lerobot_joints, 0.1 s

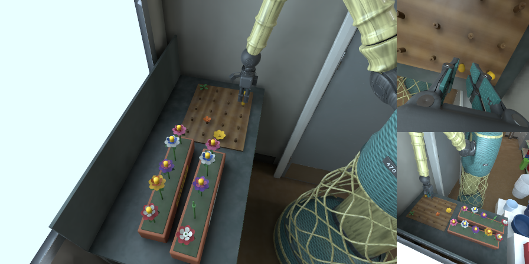R joints 152 36 -41 126 -26 -11 3, 393 -616 76, 0 0 -100, -48 -87 0, 27. Torso joints 638. Base. Camera 808 222 912, -13 -62 -78, -97 22 -2
{"j1.pos": 151.9, "j2.pos": 36.0, "j3.pos": -40.6, "j4.pos": 125.7, "j5.pos": -26.4, "j6.pos": -11.0, "j7.pos": 3.0, "grip.pos": 24, "t1.pos": 638.1, "forward.pos": 0.0, "left.pos": 0.0, "turn_left.pos": 0.0}

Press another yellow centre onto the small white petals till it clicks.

{"j1.pos": 151.9, "j2.pos": 35.9, "j3.pos": -40.5, "j4.pos": 125.7, "j5.pos": -26.4, "j6.pos": -11.0, "j7.pos": 3.0, "grip.pos": 24, "t1.pos": 638.1, "forward.pos": 0.0, "left.pos": 0.0, "turn_left.pos": 0.0}
